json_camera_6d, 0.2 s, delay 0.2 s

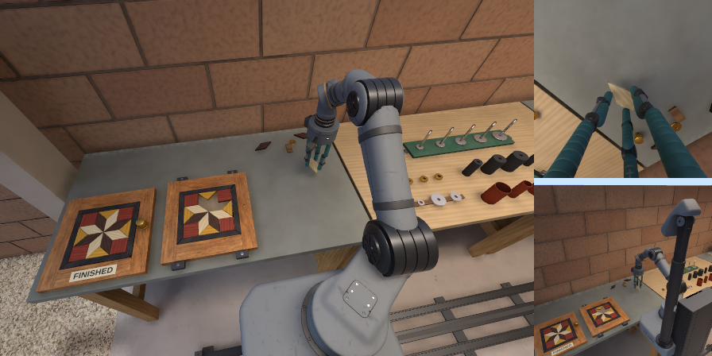R 186 -61 939, -1 63 78, -98 13 -12, 41. Base. Head -10 52. Camera 768, 0 -62 -79
{"arm": {"position": [0.186, -0.061, 0.939], "rotation": [0.176, 0.768, -0.616, -0.984, 0.132, -0.116], "gripper": 0.041}, "base": [0.000, 0.000, 0.000], "head": [-0.173, 0.908]}

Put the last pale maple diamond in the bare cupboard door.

{"arm": {"position": [0.078, -0.026, 0.912], "rotation": [0.070, 0.760, -0.646, -0.997, 0.043, -0.058], "gripper": 0.035}, "base": [0.000, 0.000, 0.000], "head": [-0.175, 0.907]}
